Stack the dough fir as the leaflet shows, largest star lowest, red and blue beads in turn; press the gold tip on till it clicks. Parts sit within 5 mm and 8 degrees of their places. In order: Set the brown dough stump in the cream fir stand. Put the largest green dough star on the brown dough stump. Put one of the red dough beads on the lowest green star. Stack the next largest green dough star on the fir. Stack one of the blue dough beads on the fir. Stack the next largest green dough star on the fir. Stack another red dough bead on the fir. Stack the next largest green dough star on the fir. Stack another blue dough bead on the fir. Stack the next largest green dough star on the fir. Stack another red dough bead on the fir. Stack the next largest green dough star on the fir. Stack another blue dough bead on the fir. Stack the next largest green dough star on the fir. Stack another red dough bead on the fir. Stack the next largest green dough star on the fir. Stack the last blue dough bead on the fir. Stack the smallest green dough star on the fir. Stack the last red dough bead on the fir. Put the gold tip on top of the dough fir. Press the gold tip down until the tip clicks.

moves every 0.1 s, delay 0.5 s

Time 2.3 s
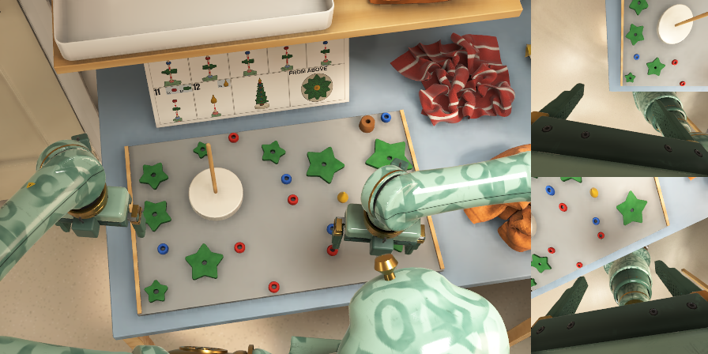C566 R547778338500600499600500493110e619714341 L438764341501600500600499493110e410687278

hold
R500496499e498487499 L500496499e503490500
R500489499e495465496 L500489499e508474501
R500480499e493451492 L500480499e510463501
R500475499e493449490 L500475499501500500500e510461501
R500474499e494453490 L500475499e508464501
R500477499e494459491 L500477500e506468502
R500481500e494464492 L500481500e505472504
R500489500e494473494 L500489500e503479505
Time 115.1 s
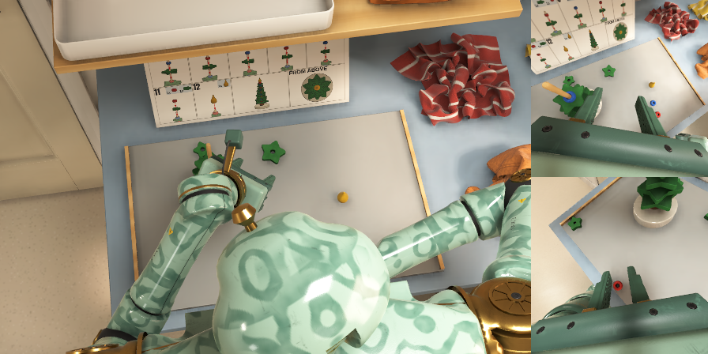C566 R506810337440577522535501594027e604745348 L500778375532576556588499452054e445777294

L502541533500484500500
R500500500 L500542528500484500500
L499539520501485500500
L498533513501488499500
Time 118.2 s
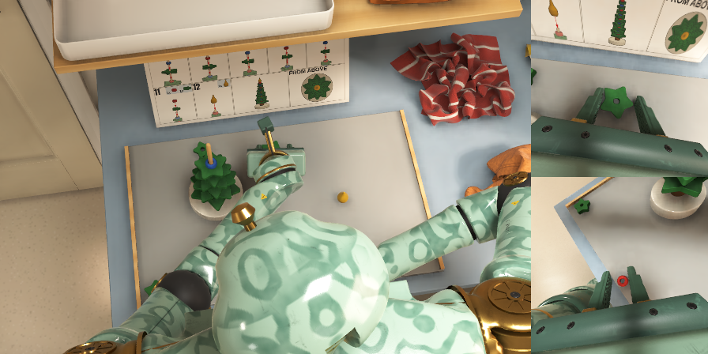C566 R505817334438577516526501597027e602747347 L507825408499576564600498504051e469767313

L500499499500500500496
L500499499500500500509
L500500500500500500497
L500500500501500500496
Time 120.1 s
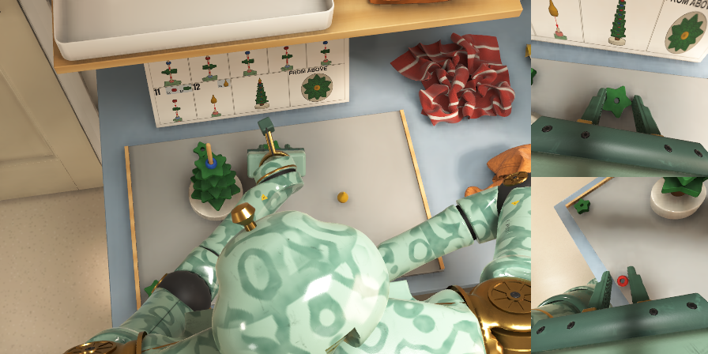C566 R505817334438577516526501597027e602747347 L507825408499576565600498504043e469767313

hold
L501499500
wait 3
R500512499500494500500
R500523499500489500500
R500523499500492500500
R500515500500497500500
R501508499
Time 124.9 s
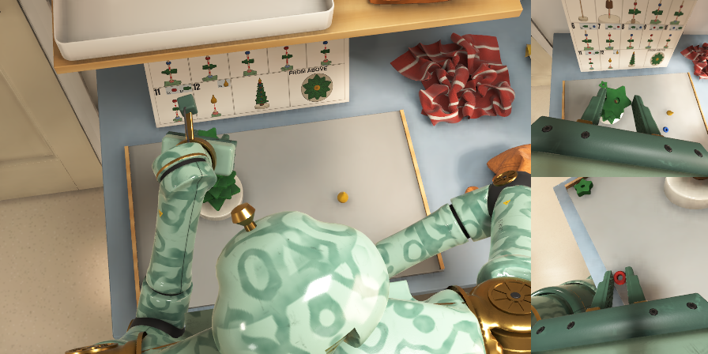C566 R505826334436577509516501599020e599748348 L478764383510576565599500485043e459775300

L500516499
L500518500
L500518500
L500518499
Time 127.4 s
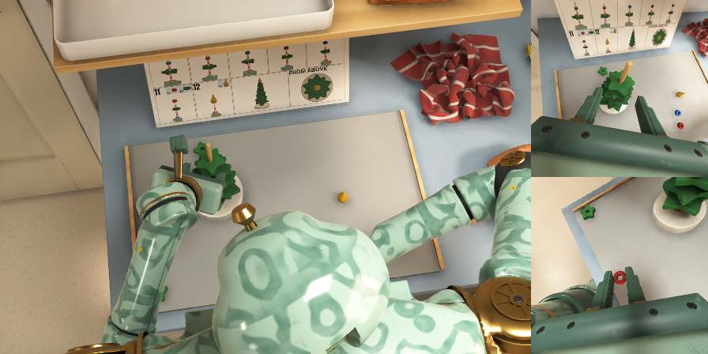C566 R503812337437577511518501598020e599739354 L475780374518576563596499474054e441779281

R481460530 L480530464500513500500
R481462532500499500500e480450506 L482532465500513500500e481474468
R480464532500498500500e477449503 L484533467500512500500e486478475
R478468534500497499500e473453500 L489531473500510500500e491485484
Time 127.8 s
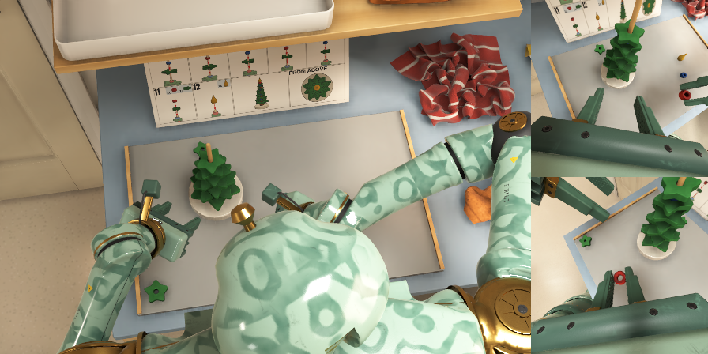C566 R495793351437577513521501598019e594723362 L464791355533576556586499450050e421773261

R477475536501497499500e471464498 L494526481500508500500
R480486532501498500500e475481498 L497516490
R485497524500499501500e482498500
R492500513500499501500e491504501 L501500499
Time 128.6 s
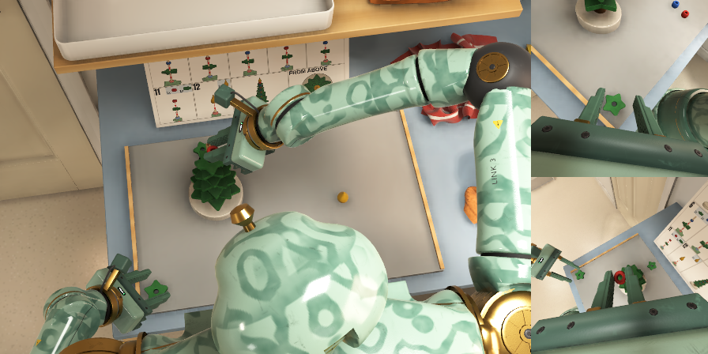C566 R478765378437577511517500599019e575688366 L452815332549575544567500425047e406757240

hold
R501501500
hold
hold
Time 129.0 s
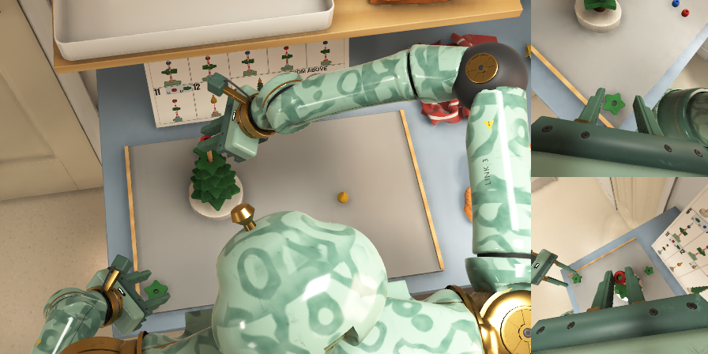C566 R475765382437577510516500599019e573689366 L452815332549576543567500425047e406757240

hold
R500501500 L500512500
R500503500 L500524500500499500500
R500505500 L500523499
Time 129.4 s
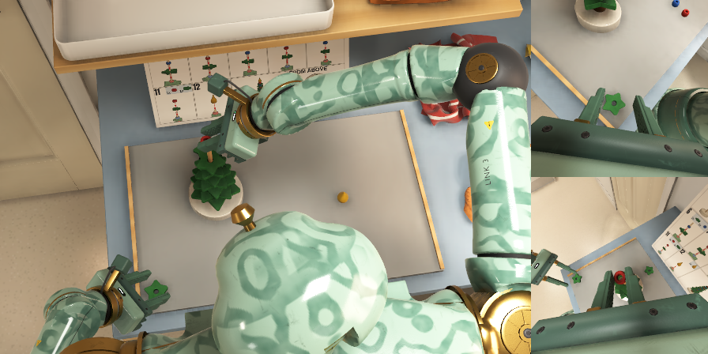C566 R475765382437577510516500599019e573689366 L452815332549576543567500425047e406757240

R500507499 L500515499500500500497
R500512499 L501508499500500500496
R501517500
R501522500 L500500500500500501497
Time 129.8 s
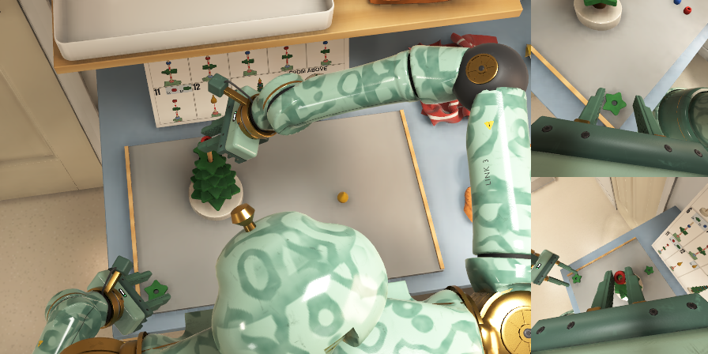C566 R476766382437577510516500599019e573689366 L452819332549576544567500426047e407758241

R500524500
R500523500
R500520500
R501512500
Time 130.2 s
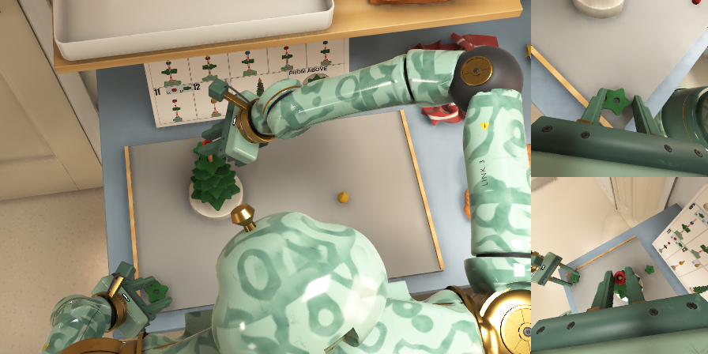C566 R475770382437577510516500599019e573691367 L452825332549575544567500426043e409761241

R501505499500500500510
R500501500500500500508
R500500500
hold
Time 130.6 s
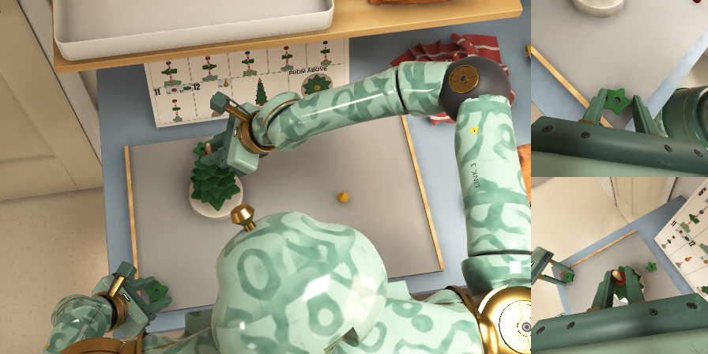C566 R476780382437577510516500599019e571698367 L452825332548576544567500426040e410761241

hold
hold
hold
L500500500500500500497
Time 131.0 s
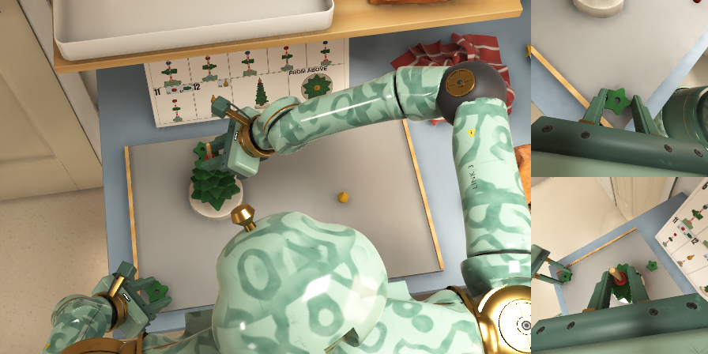C566 R476783382437577510516501599027e571701367 L452825332548576544567500426040e410761241

R500499500e497497500 L500500500500500500496
L500500499500500500509
L500500499500500500497
R500499499
L500499500500500500496
L500499500500500500509
L500500500500500500497
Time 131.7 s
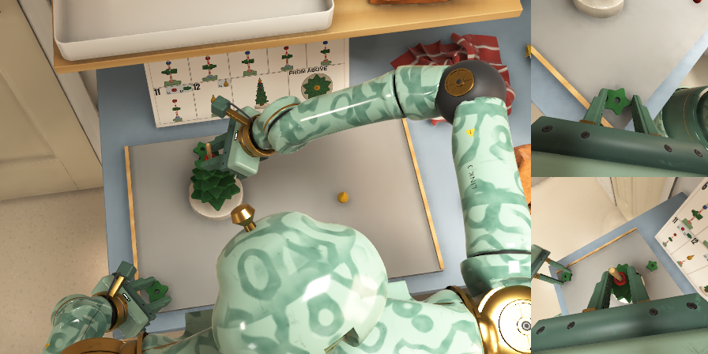C566 R476782382437577510516501599027e570701367 L452825332548576544567500426038e409761241

L501500500500500500496
L501500500500500500509
hold
L500500500500500500509
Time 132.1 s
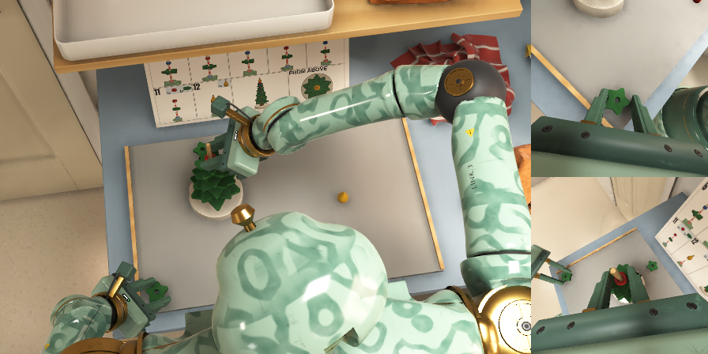C566 R476782382437577510516501599027e570700367 L452825332548576544567500426037e409761241

hold
hold
hold
hold
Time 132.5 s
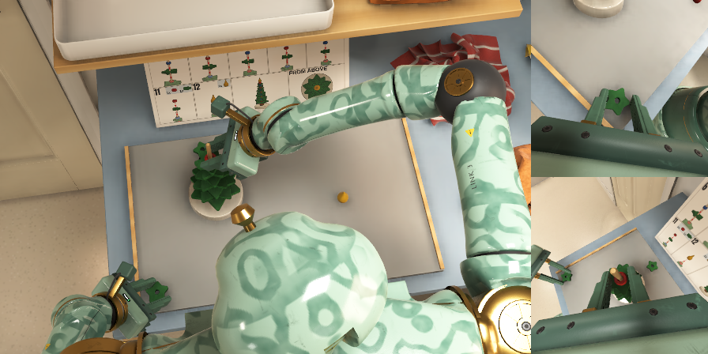C566 R476782382437577510516501599027e570700367 L452825332548576544567500426036e409761241

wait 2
R508495499
R517490497500501500500
R529490494500507500500
R538494491500513500500
R544502488500517500500
R546510486500519500500
R544518484500520500500
R543524483500520500500
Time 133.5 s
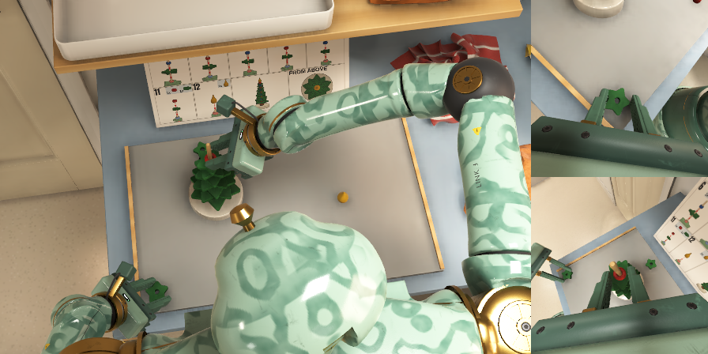C566 R479780381437577510517500599027e574699367 L452825332548576544567500426036e409761241

R541528484500520500500
R540531485500520500500
R538533486500519500500e523534477
R537535486500519500500e518531477
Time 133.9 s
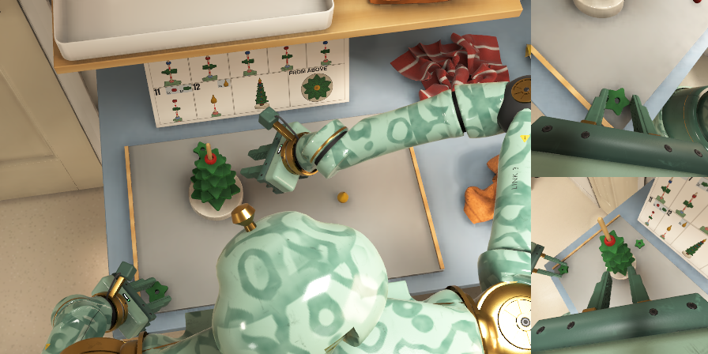C566 R497781376441577524538501592027e595708365 L452825332548576544567500426036e409761241

R536538488500519500500e514531476
R533538491500519500500e511530477
R526535496500517500500e504525482
R517530499500513500500e499520487
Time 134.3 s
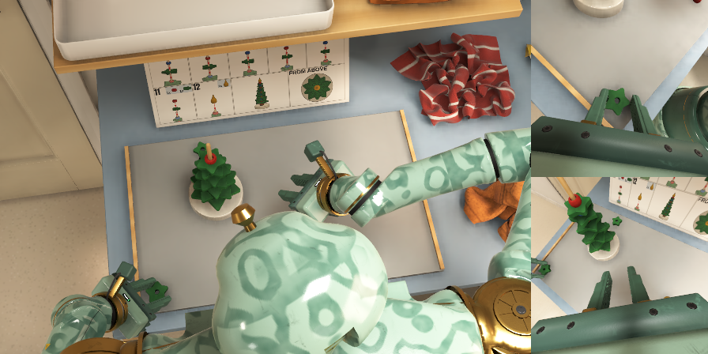C566 R515792369451577540564501577027e609725356 L452825332548576544567500426036e409761241

R509518500501507500500e497512493
hold
R501500500500501499500
hold
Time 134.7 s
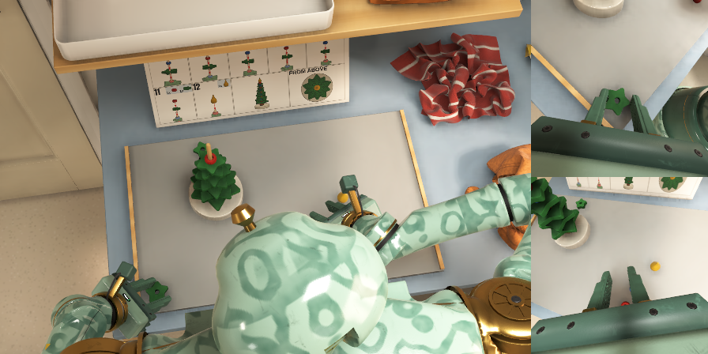C566 R530808365464577552583501556027e616738346 L452825332548576544567500426036e409761241

hold
L500492500
L500483501
L502472506500499500500e494496502
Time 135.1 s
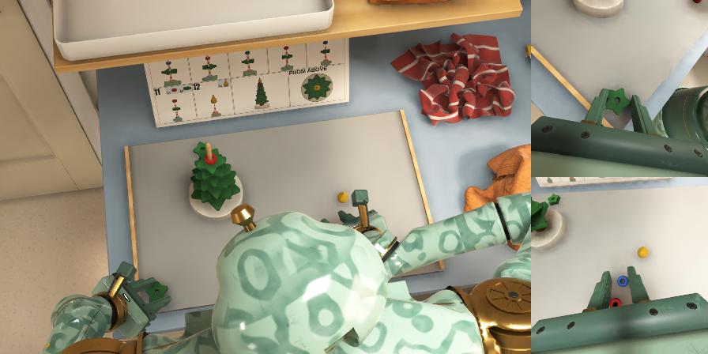C566 R534817365470577557589501545027e616743342 L452825332548576544567500426036e410761241

L505462513e493498508
L507455521500499500500e490500518
L509454526e489503527
L510455530500499499500e490505535
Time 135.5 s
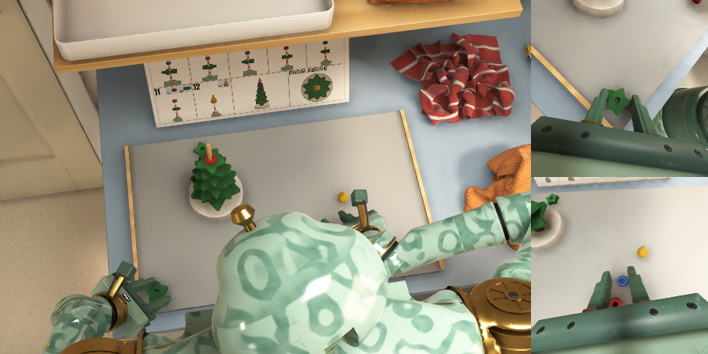C566 R535817365471577557589500545027e615743343 L452823332548576544567500426036e409760241

L512456531500499499500e492505541
L513457532e494505547
L513458533500499500500
L514459534
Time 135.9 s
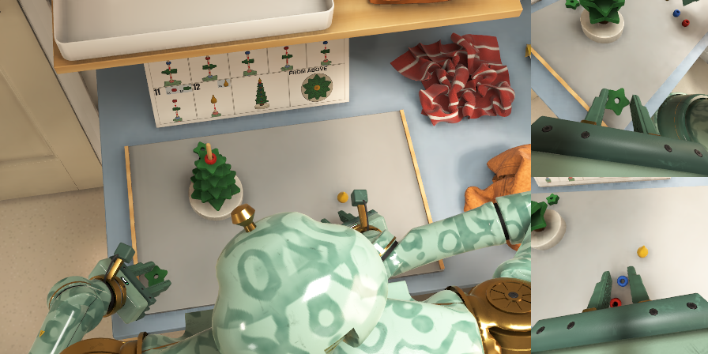C566 R535816365471577557589500545027e615743343 L454808337548576544568500427036e406759244

L516460534
L519461534500499500500
L521462535e513496557
L525468536
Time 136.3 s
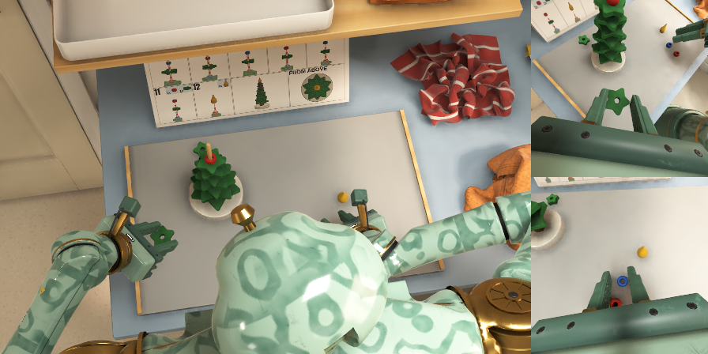C566 R534816365471577557589500545027e615743343 L459790350547576544569499428036e402761262

L528476536
L525490530501499500500
L518502522
L509505511
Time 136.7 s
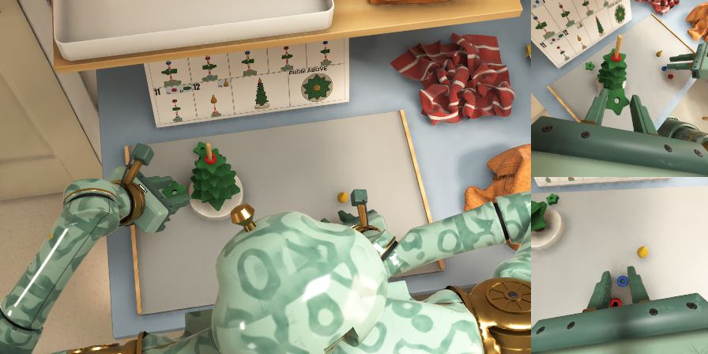C566 R534817365471577557589500545027e615744343 L466773364547576545570499429036e402760286

hold
hold
L500500500
R500502500500499500500 L500500500
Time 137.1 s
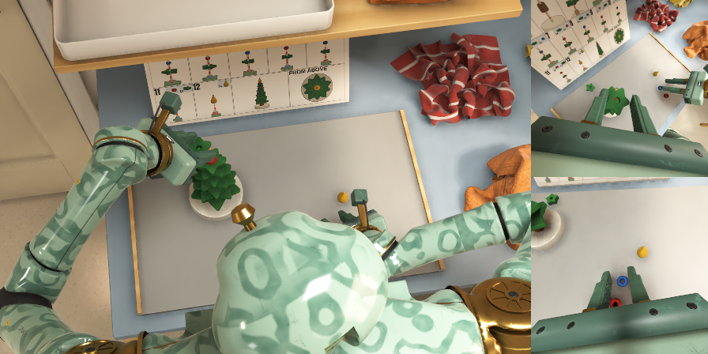C566 R535817365471577557589500545027e615743343 L477763379546577545570499429036e412758307

R499512500500494500500 L500501500
R499522499500490500500 L499503500
R500522499500492501500 L499506500
R500516499500496501497 L500508500
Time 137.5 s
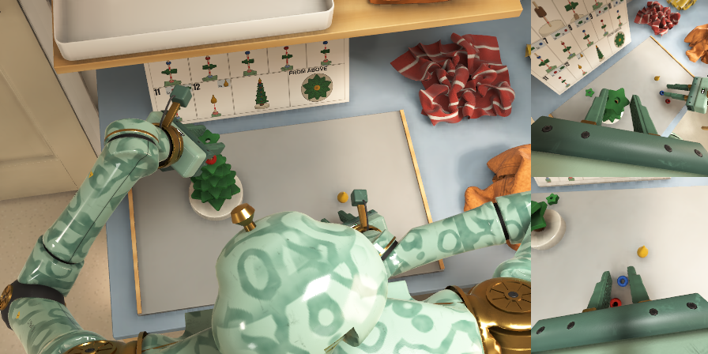C566 R534817365471577557589500545027e615743343 L479765382546576546571499429036e414759309

R500508499500499500496 L500512499
L499517499e506510490
R500500500499500500497 L500517500
L500514500
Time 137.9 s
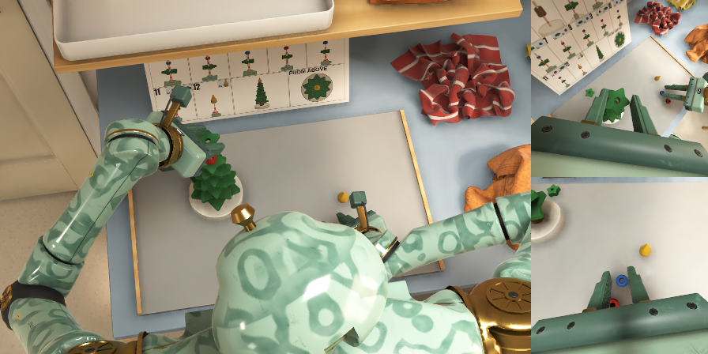C566 R534822365467577555586500552027e615744343 L479765382546576546571499429036e414759309

L500515500
L499518500
L500513500
L500505500500500500511
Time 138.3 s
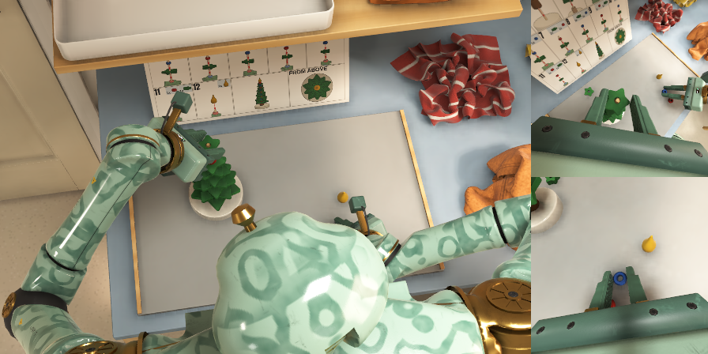C566 R534826365465577554584500554023e615745342 L479771382546576545571499429036e416762306

hold
hold
hold
hold
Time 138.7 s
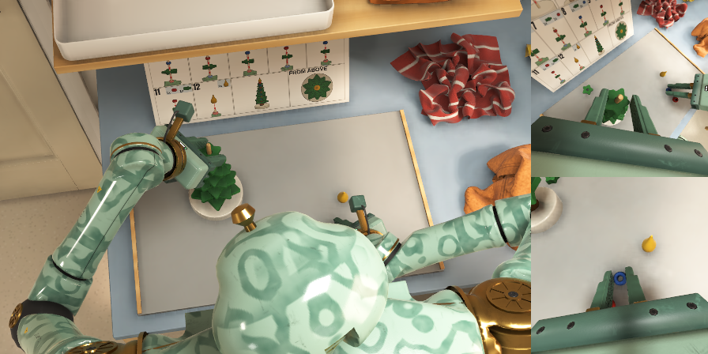C566 R534826365465577553584501554020e615745342 L479778382546576545571499429036e417765302

L500500500
hold
hold
hold
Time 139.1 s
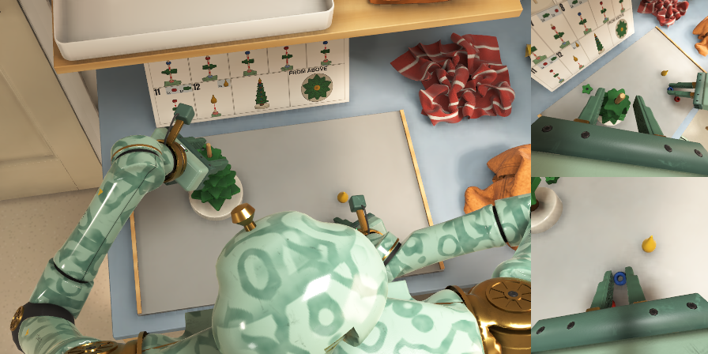C566 R534826365465577553584501554020e615745342 L479779382546576545571499429047e418765302

R500492499 L499492499
R499483500e503492504 L496485497500501500500
R494471504e502486509 L484487492500505499500
R488461508501499500500e500482512 L471495489500511499500
R480456511e494482515 L463508494500513500500
R474455512500499500500e487483519 L464519504500513500500
R469456513e480484522 L473527515500512500500
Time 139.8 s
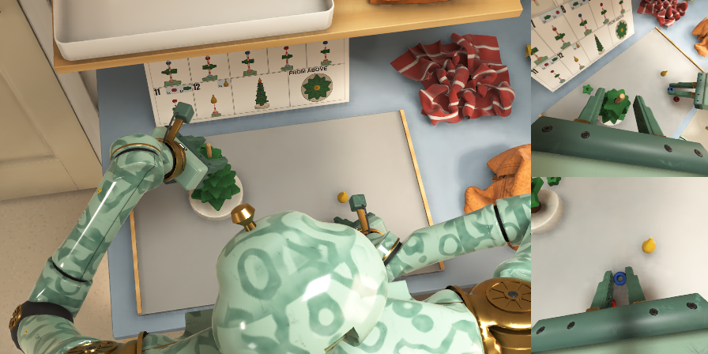C566 R534824364465577553584501554020e615744342 L479777382546576545571499429047e417765302

R466457513500499500500e474484523 L482532524500511500497
R464459511e469484522 L493535529500509500496
R462460510 L501536530500507501500
R460461509 L507535530500505501497
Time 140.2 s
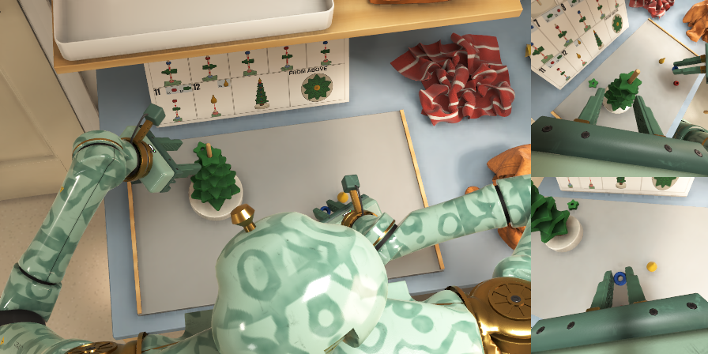C566 R529809367464577553583501555020e615737347 L468776379552576539561499421047e408761298

R459462509 L512535530501504501500
R459464509e459479515 L517535528501502501500
R458465508500501500500 L521535526
R455469508 L520531520
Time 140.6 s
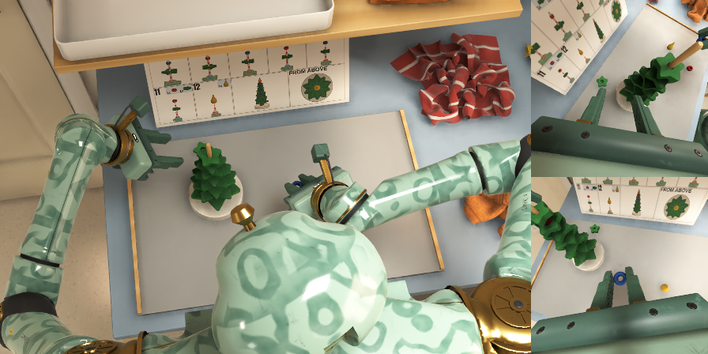C566 R513789373463577552582501557020e604731356 L460791390559575530546499411043e412761303

R455475510500501500500 L516525513500498501500
R462487510500501500500 L509514507
R473497509
R486501505 L501500500
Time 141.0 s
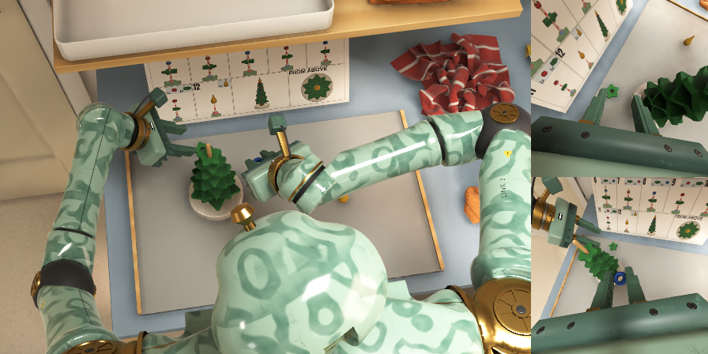C566 R496773377464577553583500556020e588723364 L465806403560575527541499409040e425761315

R496501501501500501500
hold
R501500500
hold
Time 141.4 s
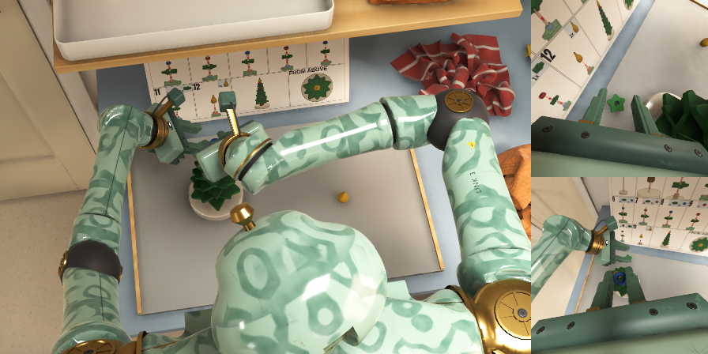C566 R478765381465578553584500555020e570717366 L470815408560575527543499410040e435759322

hold
R500501500 L500512500
R501503500 L500523500
R501506500 L501523500
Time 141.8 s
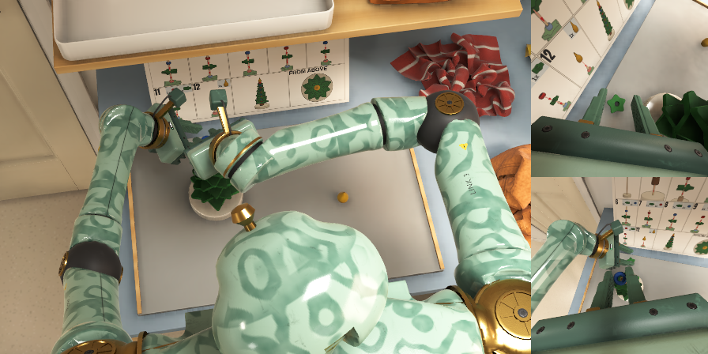C566 R476765382465577554584500555020e566718366 L470815408559576528543500410040e435759322

R500507500 L500516500501500500497
R500511500 L500507500501500501496
R500515499 L500502500
R500512499 L500500500500500500497
R500507500
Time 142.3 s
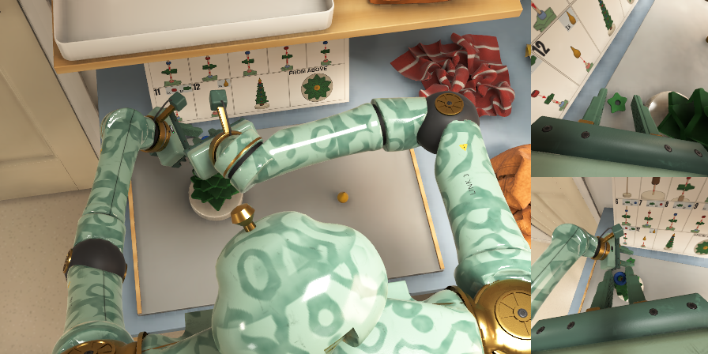C566 R476766382465577554584500555020e566718366 L470820409559576528543499410040e437758324

R500510500
R500515499e499506499
R500512499
R500505500500500500507
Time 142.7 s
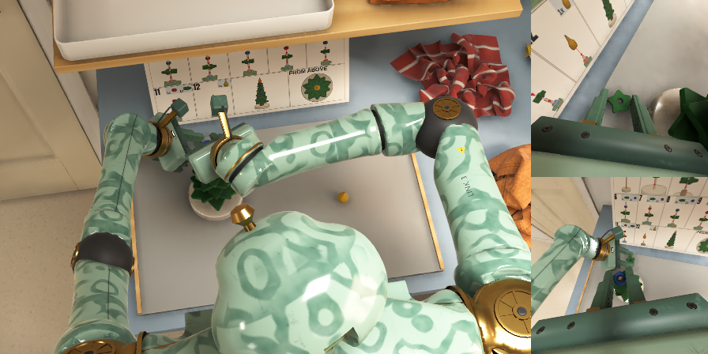C566 R476771382465577554584500555020e566722365 L470825409559576528543500410036e440758326

hold
hold
hold
hold
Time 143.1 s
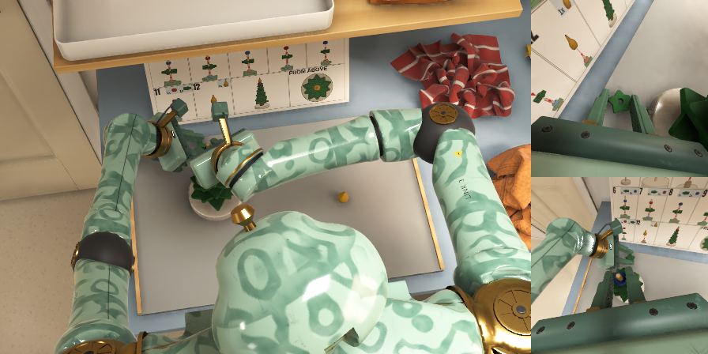C566 R476776382465577554584500555020e566724365 L470825409559576528543500410034e440758326

hold
L500499500500500500497
L500499500500500500496
L500499500500500500508
L501500499500500500508
hold
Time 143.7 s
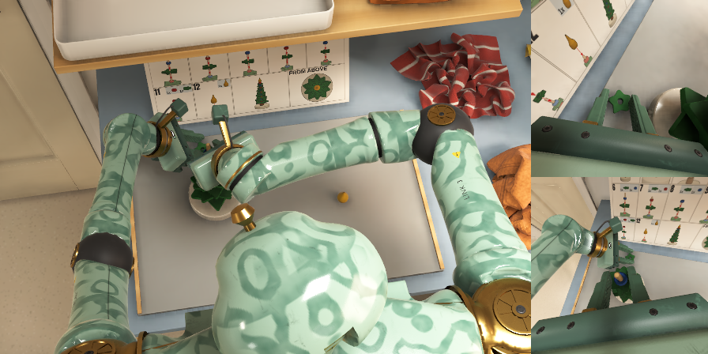C566 R476778383465577553584500555027e566725364 L470825409559576528543500410034e439758326

hold
hold
L500499500500500500508
hold
